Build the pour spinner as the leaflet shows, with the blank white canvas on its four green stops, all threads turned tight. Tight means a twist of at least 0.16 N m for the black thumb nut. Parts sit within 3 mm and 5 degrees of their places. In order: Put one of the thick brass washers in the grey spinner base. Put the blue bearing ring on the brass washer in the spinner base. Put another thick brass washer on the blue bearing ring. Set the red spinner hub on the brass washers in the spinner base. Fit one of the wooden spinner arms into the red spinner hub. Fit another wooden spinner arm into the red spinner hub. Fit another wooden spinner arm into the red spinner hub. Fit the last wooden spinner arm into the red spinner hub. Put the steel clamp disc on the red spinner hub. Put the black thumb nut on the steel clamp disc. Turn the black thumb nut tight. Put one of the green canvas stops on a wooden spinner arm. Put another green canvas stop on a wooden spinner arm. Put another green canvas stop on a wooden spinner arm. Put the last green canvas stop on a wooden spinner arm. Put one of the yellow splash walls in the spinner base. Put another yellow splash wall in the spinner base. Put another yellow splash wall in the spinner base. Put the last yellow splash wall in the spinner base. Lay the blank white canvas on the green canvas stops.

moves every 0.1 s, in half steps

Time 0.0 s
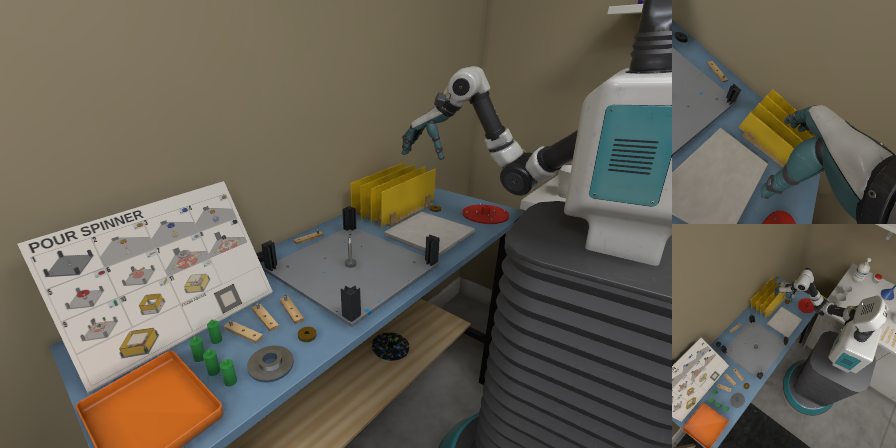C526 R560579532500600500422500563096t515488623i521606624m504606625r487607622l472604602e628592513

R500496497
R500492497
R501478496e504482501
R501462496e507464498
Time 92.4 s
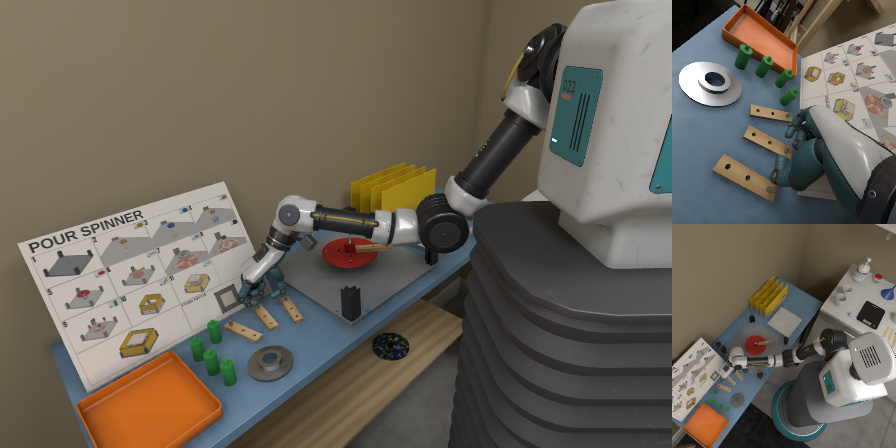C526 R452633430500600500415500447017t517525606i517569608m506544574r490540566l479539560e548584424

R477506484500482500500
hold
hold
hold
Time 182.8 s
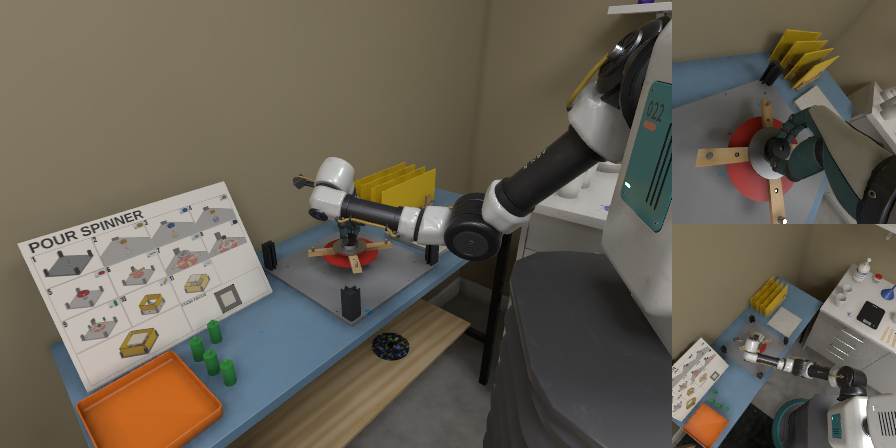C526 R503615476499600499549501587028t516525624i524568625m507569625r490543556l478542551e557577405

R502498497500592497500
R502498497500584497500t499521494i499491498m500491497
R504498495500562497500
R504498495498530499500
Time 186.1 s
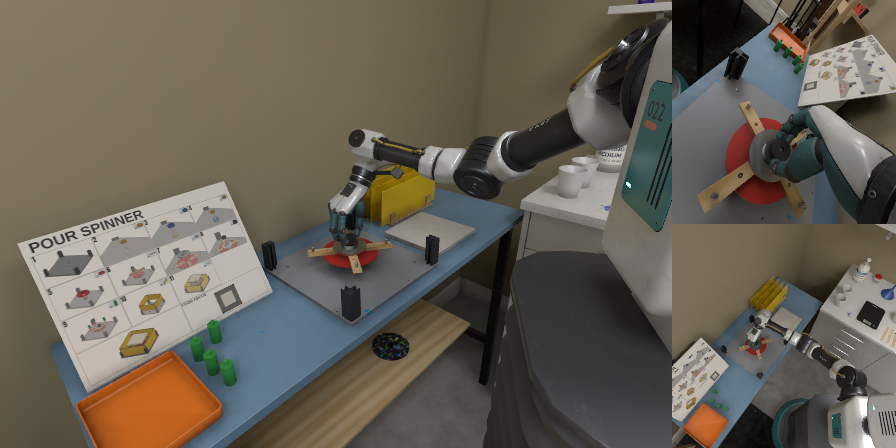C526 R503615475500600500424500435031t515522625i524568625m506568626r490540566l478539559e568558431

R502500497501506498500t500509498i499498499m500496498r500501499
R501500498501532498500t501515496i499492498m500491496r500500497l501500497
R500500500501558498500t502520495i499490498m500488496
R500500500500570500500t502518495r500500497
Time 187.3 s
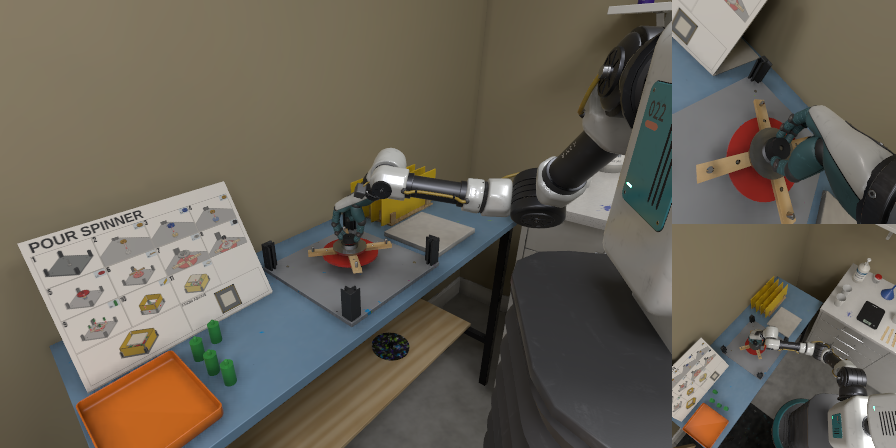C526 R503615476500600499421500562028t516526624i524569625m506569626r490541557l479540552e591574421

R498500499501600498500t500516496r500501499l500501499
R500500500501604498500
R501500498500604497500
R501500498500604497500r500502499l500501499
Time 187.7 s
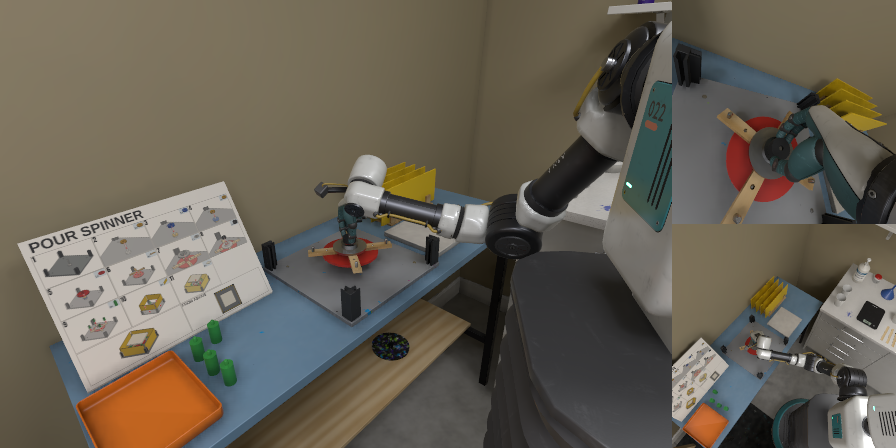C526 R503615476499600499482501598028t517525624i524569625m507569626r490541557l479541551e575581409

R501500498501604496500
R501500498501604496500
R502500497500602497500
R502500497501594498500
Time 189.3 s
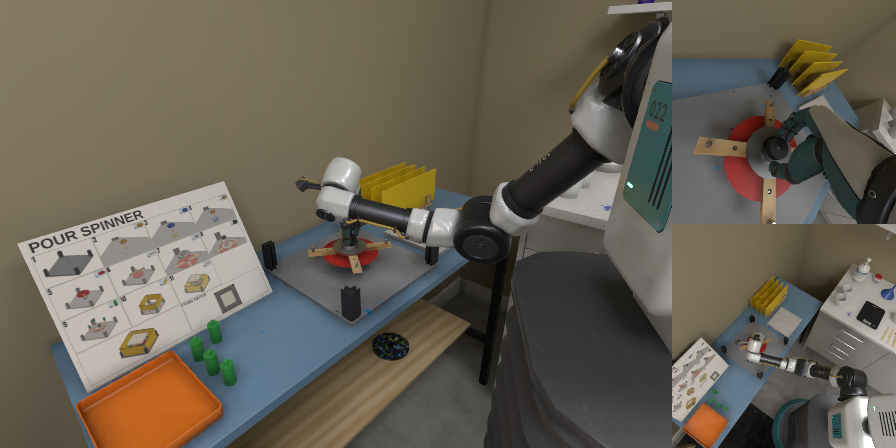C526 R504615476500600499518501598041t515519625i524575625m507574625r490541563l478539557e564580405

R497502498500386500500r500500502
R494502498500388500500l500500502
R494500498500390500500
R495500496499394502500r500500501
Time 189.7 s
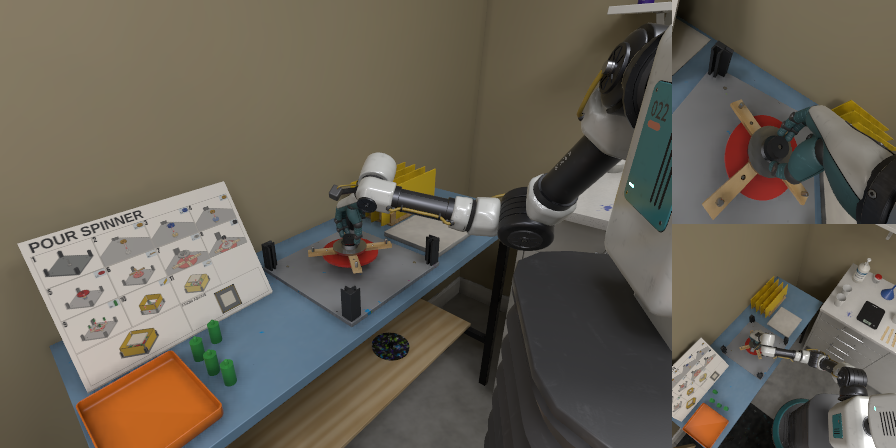C526 R504615476501600500440500580041t515519625i524575625m507574625r490541565l478539559e586578416

R497500498499400502500l501500501
R496500499499412502500
R496500499497422500500
R497500500498424499500
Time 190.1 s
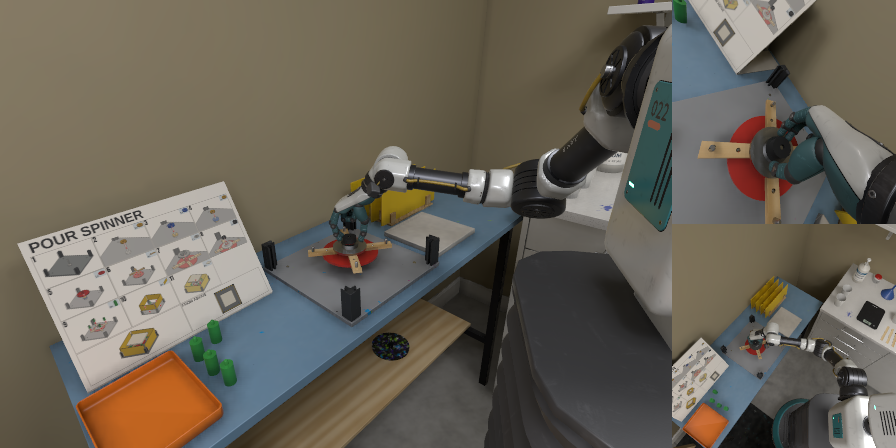C526 R503615475501600501403501525041t515519625i524575625m507574625r490541566l479539560e593568427

R497500500500424500500
R498500499500424500500
R497500498498424499500
R496500495498424499500
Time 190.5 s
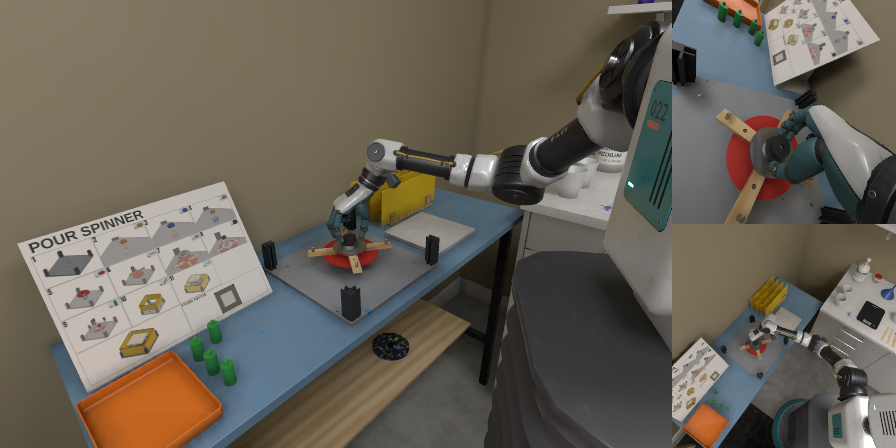C526 R504615476501600501402501478041t515519625i524575625m507574625r490541566l479539560e584563431

R498500493498424499500
R499498492500442500500t500506500i500490500m500495500
R499496492500468500500
R502498494500488500500t500506500i500495500m500495500
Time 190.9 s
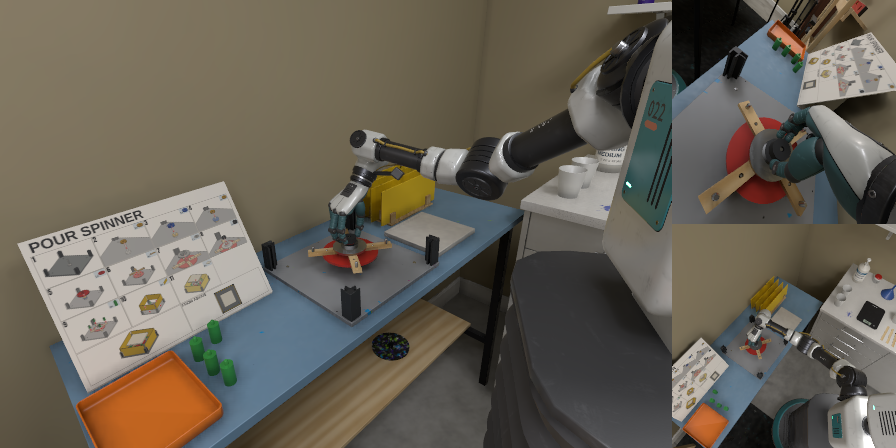C526 R503615476500600500423500437035t515521625i524570626m507572625r490541566l479539560e568559431

Rt500502500m500494500
R501500496501498498500t500505499i499496499m500498499
R501500496t501513497i499492498m500494498r500500498l500500498
Rt501515496i499491498m499493497r500500497
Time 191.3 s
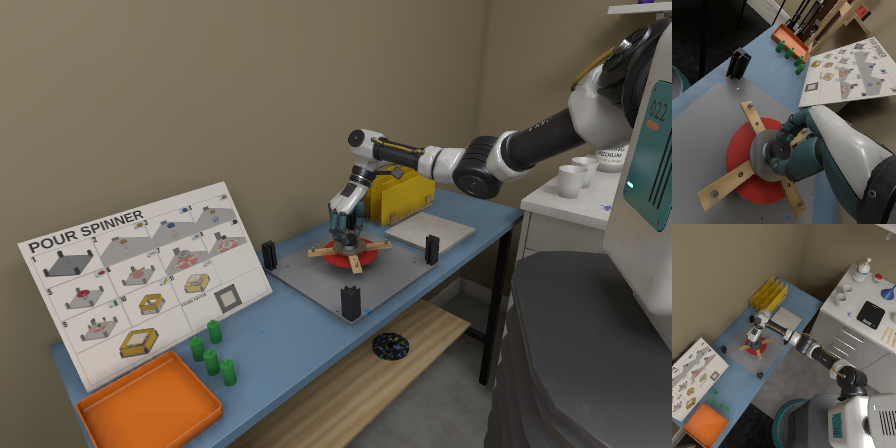C526 R503615476500600500425500434029t515524625i524567625m507570626r490541566l479539560e567558430

Rl501500497
Ri499491498m500492497r499500497l501500497
R500500497500516500500t501514496r499500497
R500500500500544500500l500500498
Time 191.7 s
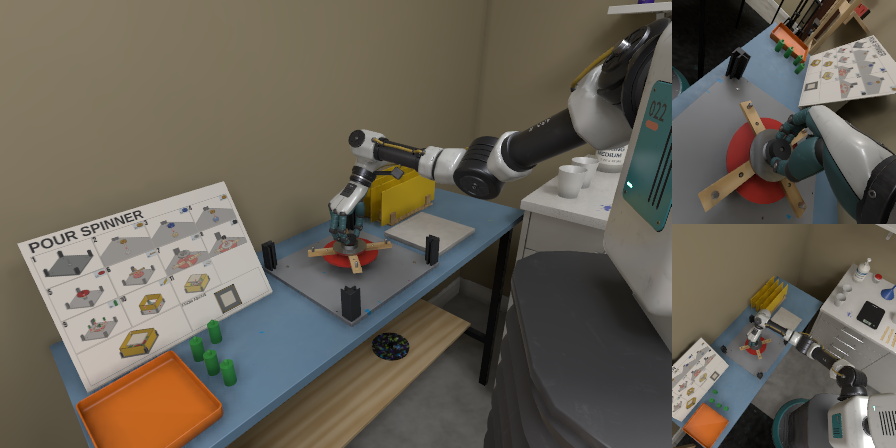C526 R503615476500600500422500437028t515525624i525566625m507569625r490540562l479539556e569559431

R500500500501564498500t502517496i498491498r500500497l500500498
R500500500501574498500t502518495i498490497m499490497l500500498
R500500500501578498500t502520495i498488497r500501497l500501498
R498500499500580500500t502519495r500501497l500501498
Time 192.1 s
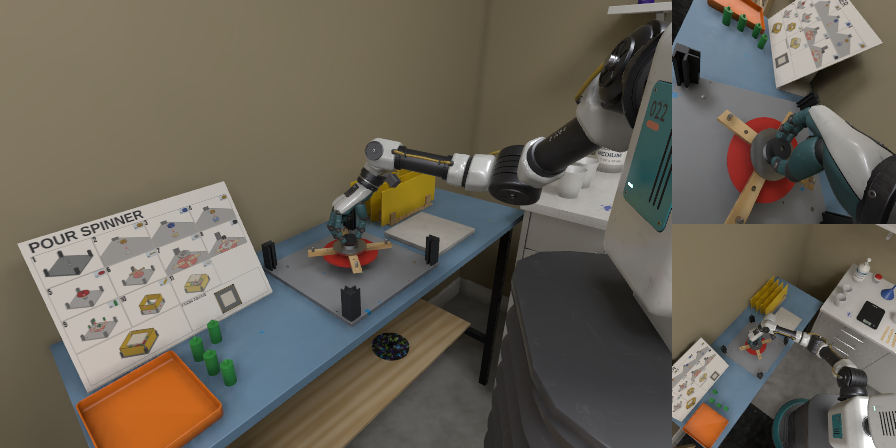C526 R503615475501600500402501482028t515526624i525567626m507570625r490540559l479540554e587564431

R498500499502580501500m499488496l500501498
R498500499502580501500i497487496r500501498
R498502499501580498500
R498502499500586497500r500501499l500501499
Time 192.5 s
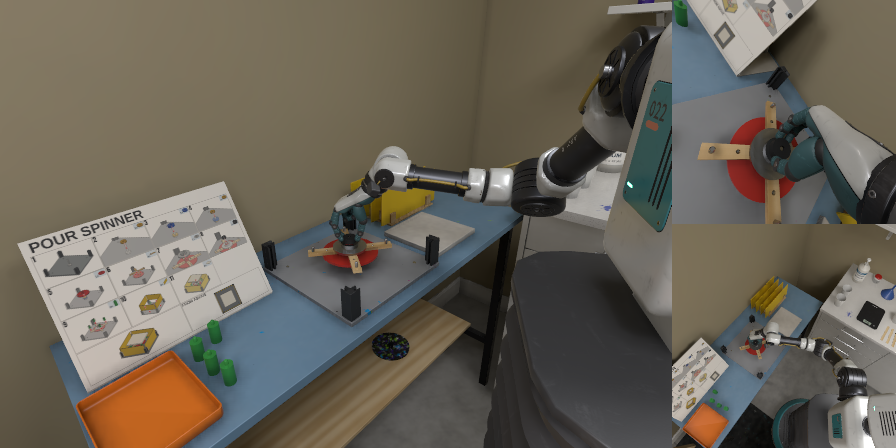C526 R503615475500600500408500539027t516526624i524567626m506570625r490542556l478541552e593570425

R500500500501590498500
R500502500501596498500
R501502498502602497500
R503500500501604496500
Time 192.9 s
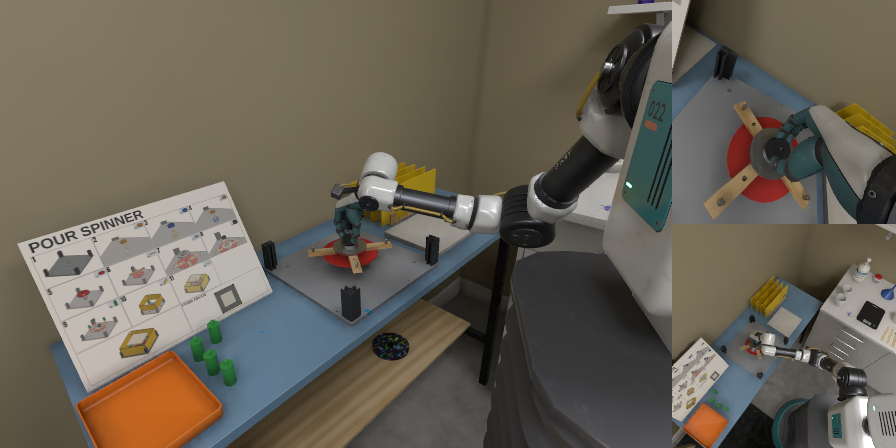C526 R503615476499600499453500588027t517526624i524568626m506570625r490542556l478542551e583579413

R503500500500602497500
R503502500500604497500
R502500497501604496500
R502500497501604496500t498519495m500491497r499501500
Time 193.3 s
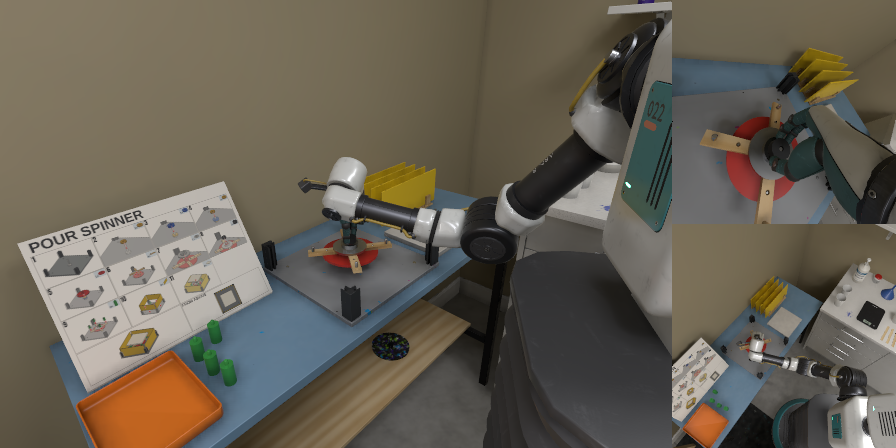C526 R503615476499600499525501597027t518525624i524567626m506569625r490542556l478542551e562579405

R502500497500600497500
R504500495500594497500
R504500495500586497500t498518495i498489497m500492497
R504500495500560497500t499509498i499495499m500496499
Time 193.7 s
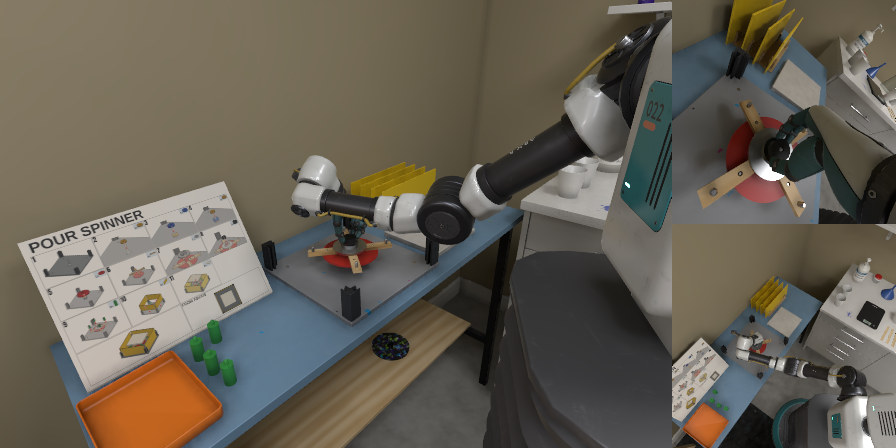C526 R503616476499600500580501560028t517524625i524566625m506568625r489543556l478542551e543567406

Rt501500500i500501500m500501500
R502500494500504497500t501498500i500503500m500503500
R502500494500496497500t501496500i500505500m500505500
R499502494498474499500t499496499i500508500m500506500r500499502l500499501
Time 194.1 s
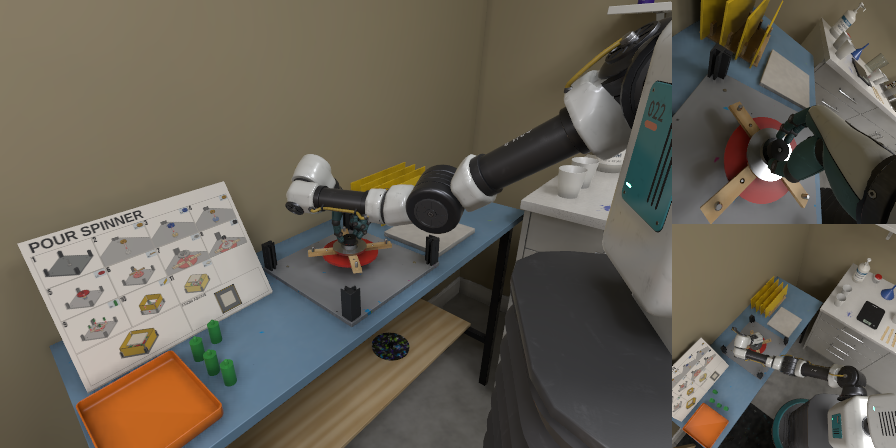C526 R503615476499600500586500552033t518521625i524568625m506570625r489543556l478542551e540564406

R498502496500444500500t497497499i500506500m500504500r500500504l501498505
R497500498500424500500t497499500r500499504l500499504
R497500498500410500500r501497504l501498504
R496500499500396500500t499501500r501498504l501498503
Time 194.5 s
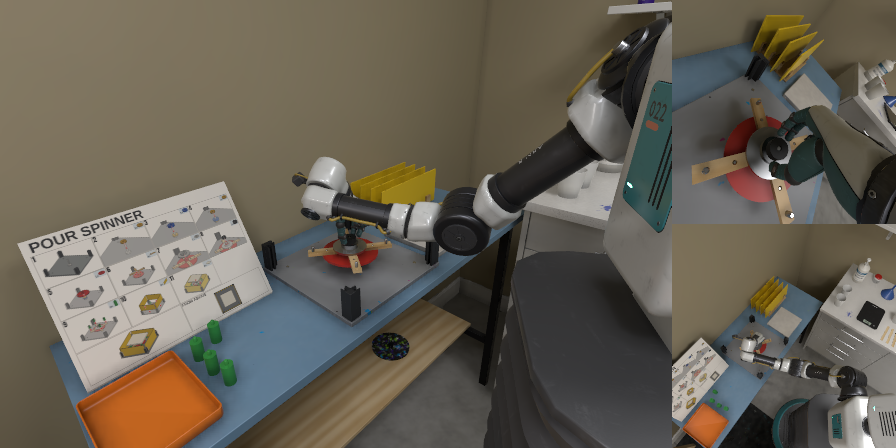C526 R503615476500600499550501587041t515518625i524575625m507575625r490541561l478540555e554576404

R497502498501388498500r500498504l501499503
R497500498500386500500r500500502
R497500498500386500500r500500502
R494500498500388500500l500500502
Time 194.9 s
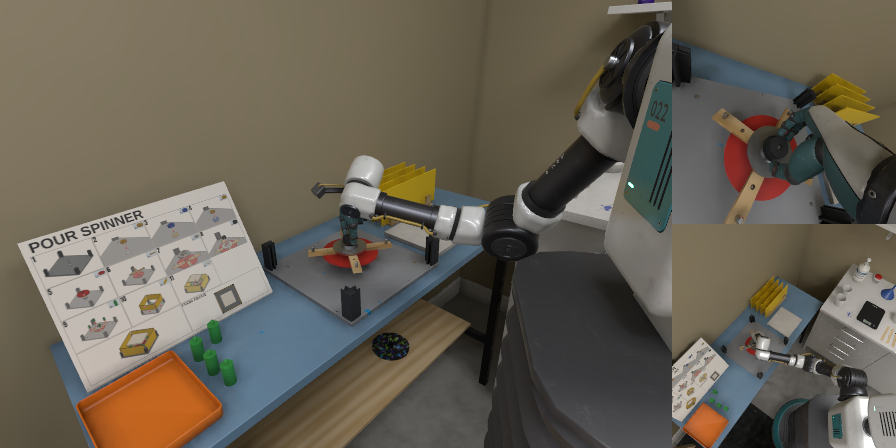C526 R504615476501600500470500595041t515519624i524575625m507575625r490540564l479539558e578581410

R495502496499392502500r500500502
R495500496499398502500
R497500498499404502500
R496500499499416502500
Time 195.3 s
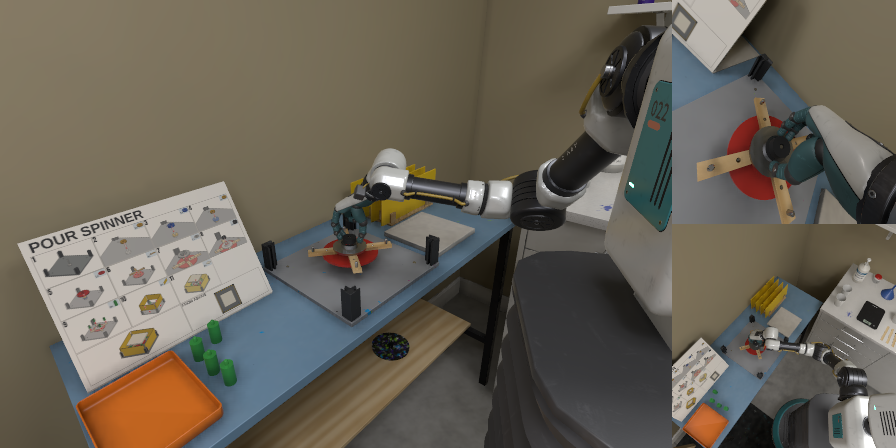C526 R504616475501600501417500555041t515519624i524575625m507575625r490540566l478539560e593572423

R497500500497422500500
R497500500498422499500
R496500499498422499500
R496500499497424500500
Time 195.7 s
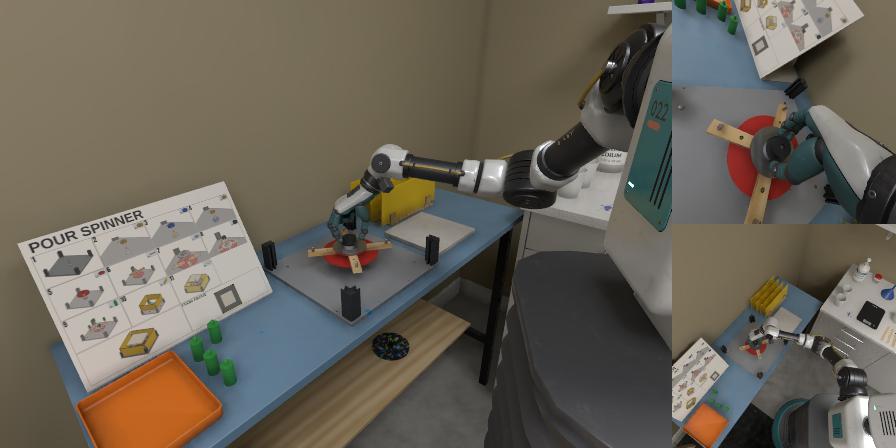C526 R504616476501600501400501494041t515519624i524575625m507575625r490540566l478539560e589565430

R497498498499424502500
R498498496500424500500
R499498492500428500500t500503500i500496500m500497500
R498498489498450499500t500502500i500497500m500498500
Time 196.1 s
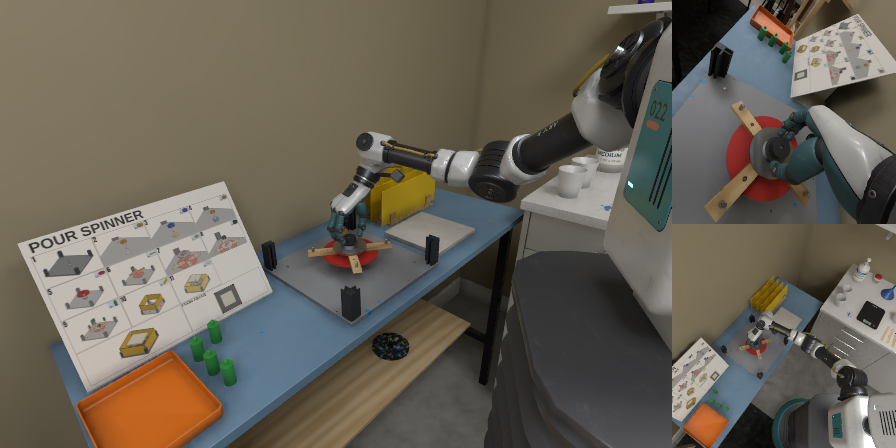C526 R503616476500600501417500444040t515519624i524574625m507574625r490540566l478539560e573560431

R499498492500474500500t500507499i499496499m500497499r500501499l500501499
Rt500504500i500495500m500495500r500501500l500501500
Rt500504500
R500500497501522498500t500498501r500500501
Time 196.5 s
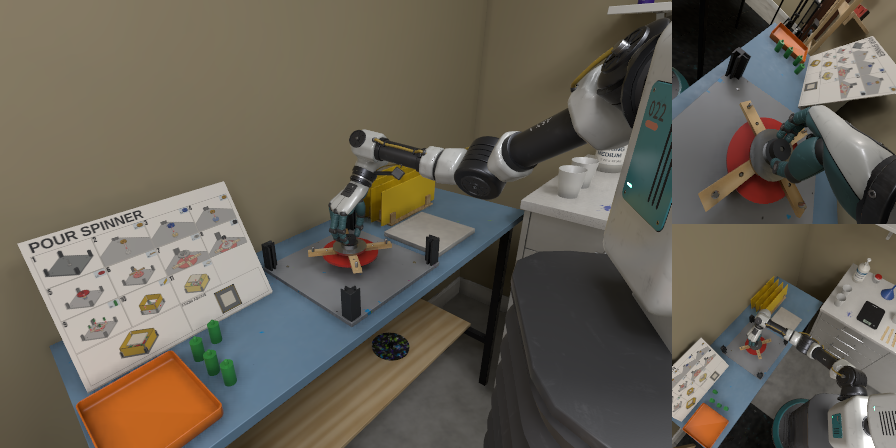C526 R503615476499600500424500435031t515523624i524569625m507570625r490541566l478539559e568558431

R498502499501550498500t500503499i499499499m500499499
R500502500501566498500t501512497i499496498m500496498r500500498l501500498
R500500500500574500500t502519495i499492498m499492497r500500497
R498500499500580500500t502518496i499491498m499490497l501500497
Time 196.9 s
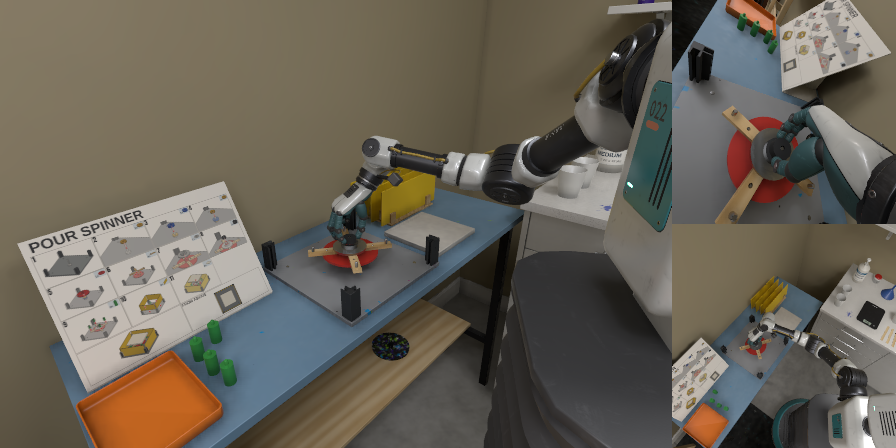C526 R503616476500600500404501472029t515526624i524569625m507571625r490541565l479540558e584563431

R498500499500582500500t501516496i498490498m499489497r500500497
R498500499500580500500r500500497l501500498
R497500498500580500500i498489497m500488496l500500498
R498500499501584498500r500500497l500500498
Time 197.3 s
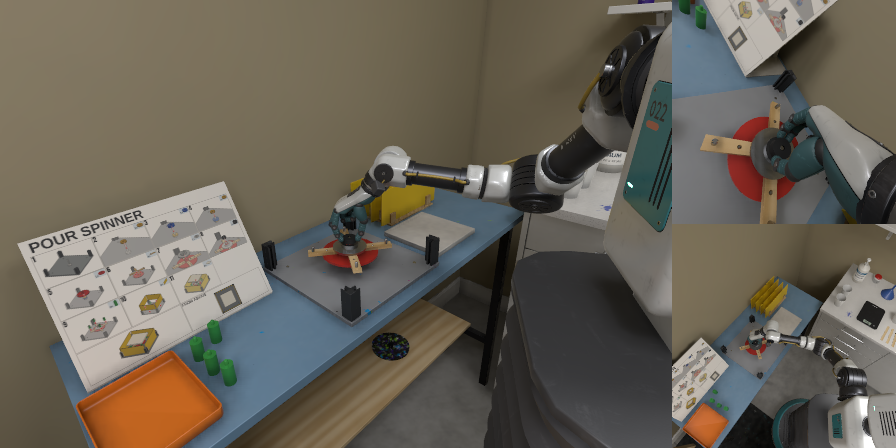C526 R503616475500600499402500522028t516527624i524569625m506571625r490540562l479540556e593568427

R498500499501586498500
R498500499501592498500r500500497l500501498
R500500500501598498500
R500500500502600497500
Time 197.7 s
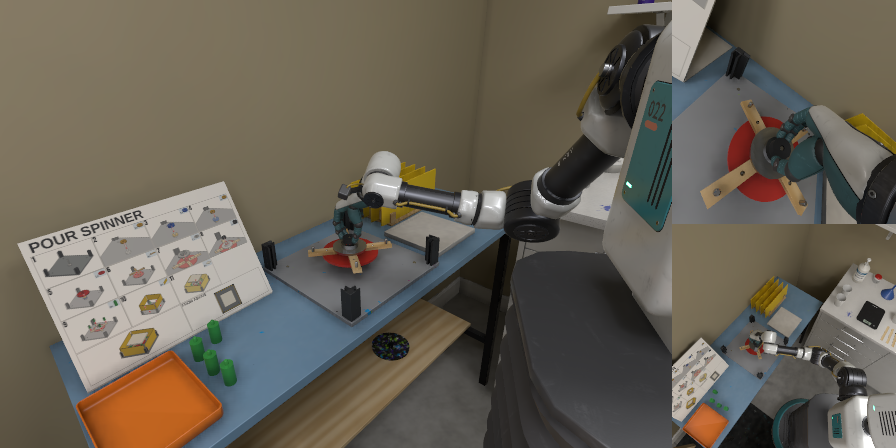C526 R503616475499600499442501582028t516527624i524569625m507571625r491540558l479540553e586578416

R500500500502602497500r499501498l500501498
R503500500502604497500
R503500500500604497500
R503500500500604497500t498516496m499490497r500502499
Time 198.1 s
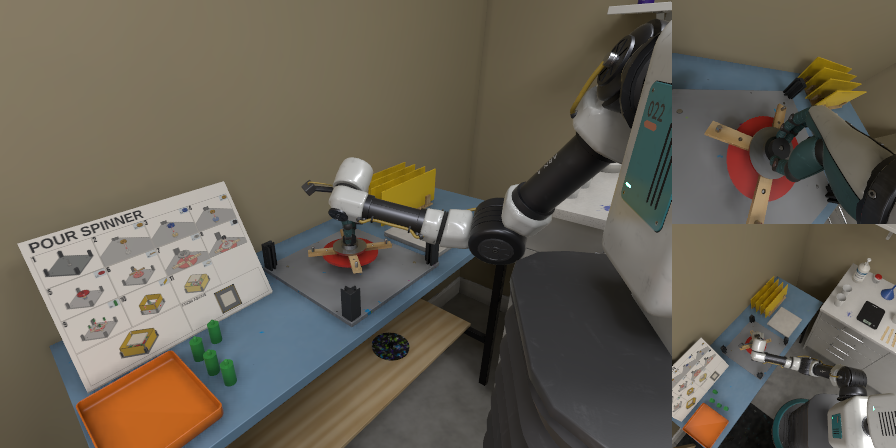C526 R503616476499600499512501599028t517526624i524568625m507570625r490541557l478541552e566580406

R503500500501602496500
R502500497501598496500t497517495i499491498m499491497
R504500495500592497500
R504498495500580497500
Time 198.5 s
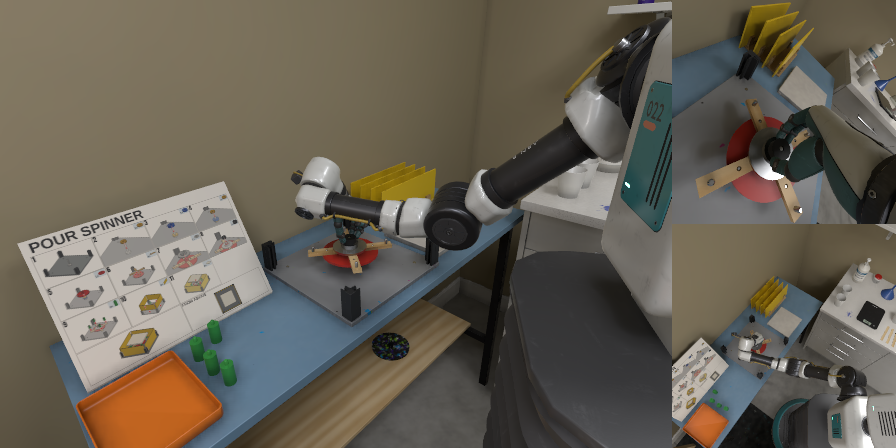C526 R503616476499600500573501569028t516525624i524567625m506569625r490543556l478541551e546570405

R504498495500550497500
R505498494500520497500
hold
hold
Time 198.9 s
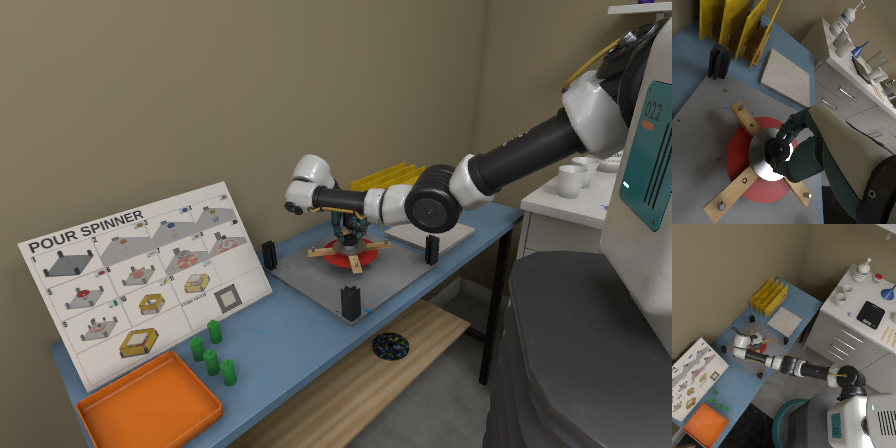C526 R503616476499600500586501551028t515524624i524567625m506569625r490543556l478541551e540564406

R502500494t499515496i499495499m500494498
R502500494498498499500t499505499i500498499m500498499
R502500494498496499500t500499500i500501500m500501500
R502500494500490497500t500497500i500503500m500503500
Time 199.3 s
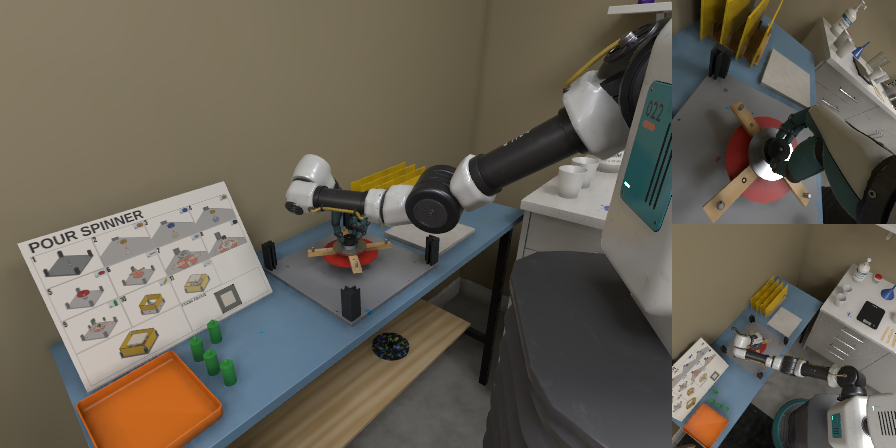C526 R503616476499600500586501552030t516523624i525567625m506569625r490543556l478541551e540564406

R501500496500466497500t499496500i500505500m500505500
R500502497498438499500m500504500
R498502499500420500500t499498500
R497500498500408500500i500502500r500499502l500499501
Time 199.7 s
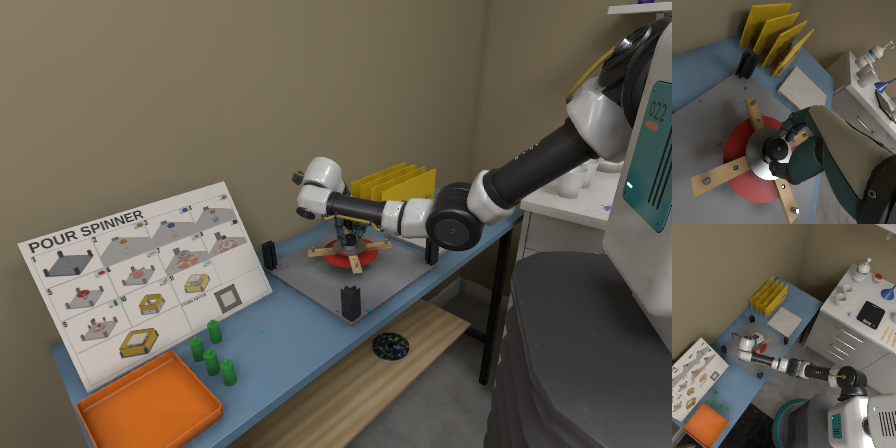C526 R504616476500600499566501575038t516520624i525572625m506573625r490543556l478541551e551574405

R497500498500400500500i499502500r500499504l501497503
R497502498500396500500m500501500r500497505l500498505
R497502498500396500500r500499506l500499503
R497500498500396500500l500500502
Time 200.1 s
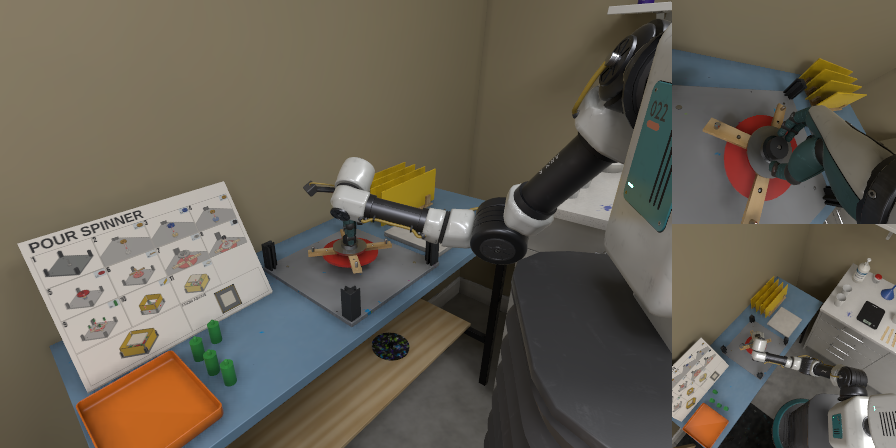C526 R504616476501600499491501600040t515519624i524574625m506574625r490540561l478539555e572581408

R494500498500398500500r500500504l501500502
R494502498500398500500
R497502498499400502500r500500502
R497500498499406502500l500500502
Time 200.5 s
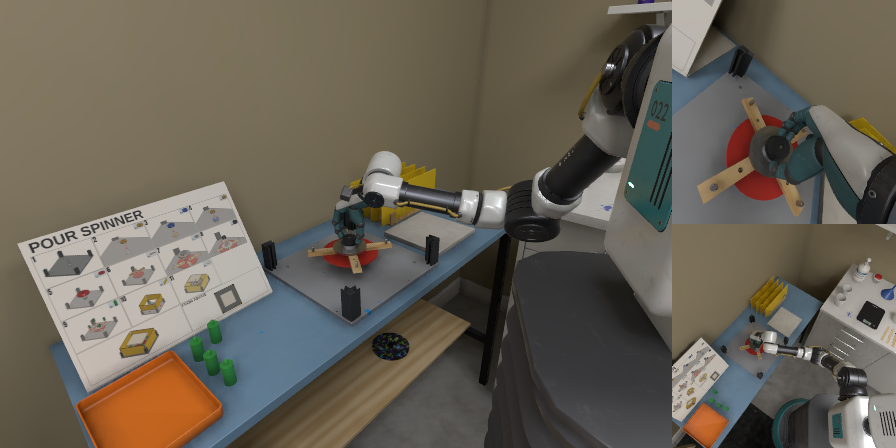C526 R503616476501600500432501573040t515519624i524574625m506575625r490540565l479539557e590575419

R496500499499414502500
R497500500499418502500
R497500500498420499500l500500501
R497500500498422499500
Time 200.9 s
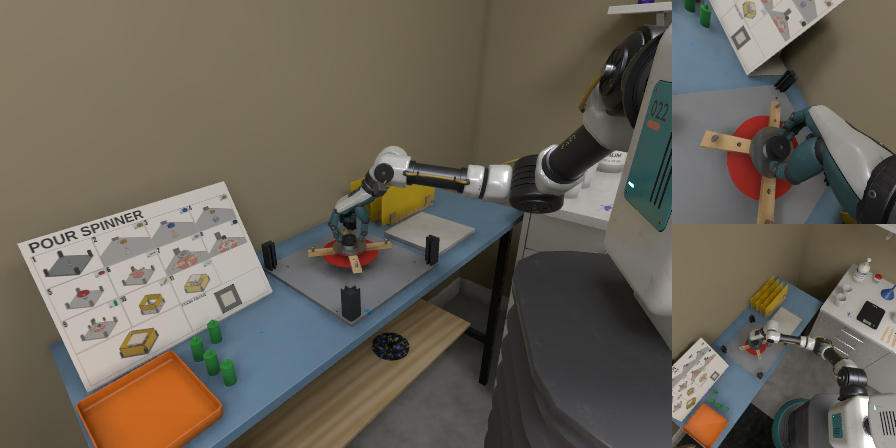C526 R504616476501600501401501512040t515519624i524574625m506575625r490540566l479539559e592566428

R497500498498422499500
R497500498500420500500
R496500495499426502500
R499498494497434500500
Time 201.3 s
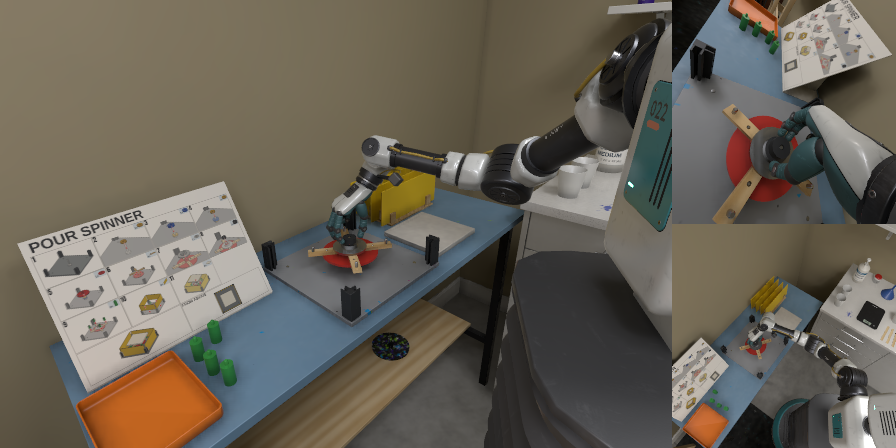C526 R503616476500600501409500458040t515519624i524574625m506575625r490540566l478539559e579562431

R500498493498440499500
R501498491501448498500t500510500i500492500m500491500
R500498490501468498500t500505499i500499500m500498500
R501498491501488498500t500502500i500499500m500498500
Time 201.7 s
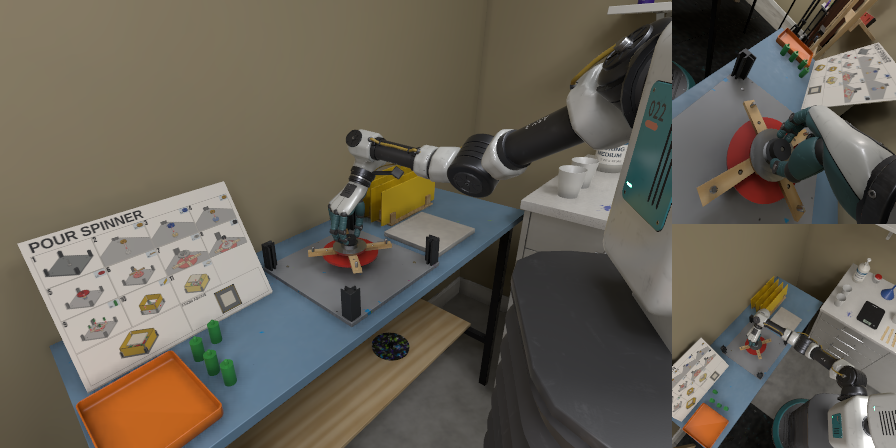C526 R503616476500600500429500429032t515523625i524570625m506570625r490540566l478539559e564557430

R502498494500496500500i500496500
R501498496500506500500i500496500
R500500497501528498500
R500500497501548498500t500505499m500498500
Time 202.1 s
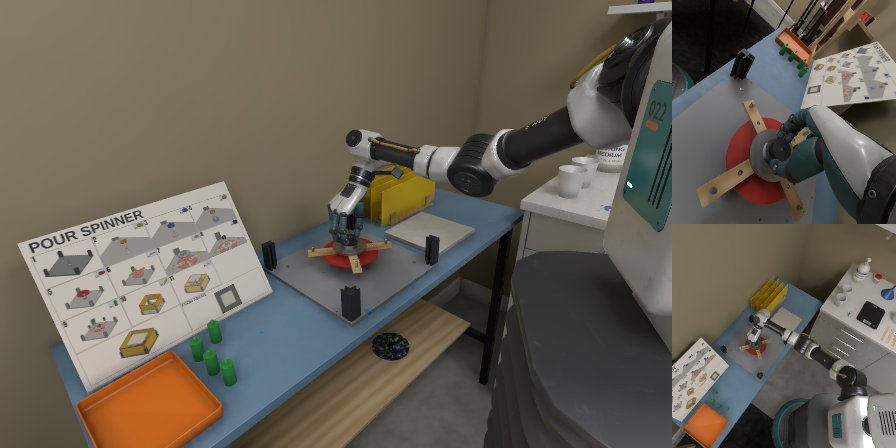C526 R503616476500600500425500434033t515522625i524569625m506571625r490540566l478539559e566558430

R501500498501556498500t501512498i499496499m500495499r500500498l501501498
R500500500500562500500t501519495i499492498m500491497r500500497
R498500499502572501500t502522494i498488497m499488496l501500497
R498500499502580501500t502522493m499487495r500500497l500500498
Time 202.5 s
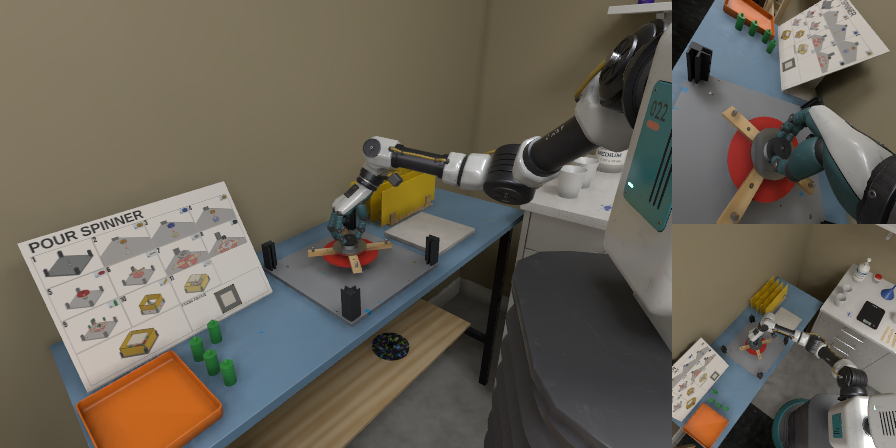C526 R503616476500600500404500473028t516527624i524569625m507571625r490541563l479540557e584563431

R497500498500580500500t502522493i498486496m499486495r500500497l500500498
R496500499500580500500l500500498
R497500500501580498500r500500497l501501498
R497500500501582498500t501522493l501501498
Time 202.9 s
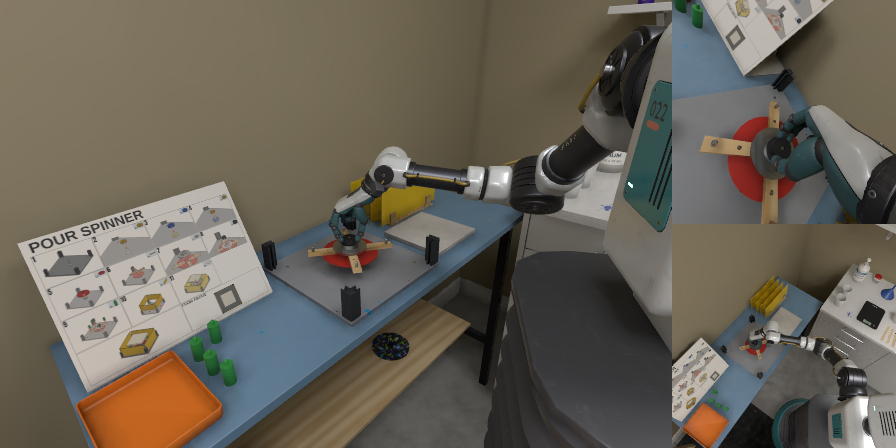C526 R503616475500600500405500531027t516527624i524569625m506571625r490540560l479540555e593568426

R498500499501586498500
R500500500501592498500r500501497l500500498
R500500500501598498500
R502500501501600498500
